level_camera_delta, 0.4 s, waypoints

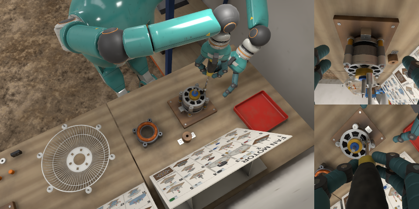R 166 669 483, 1 100 1, 98 0 -19, 15, tips 0 -17 145, 12 15 145, -12 16 146. L 223 804 525, -50 82 -28, 48 -1 -88, 105, tips 0 61 146, 12 -60 147, -12 -61 147. Base. Camera 930, -2 88 47, 100 3 0

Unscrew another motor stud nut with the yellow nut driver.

R508499488500608500485t500522490i500479490m500480491 L500500500500500500501t500501500i500500500m500500500 B500500500
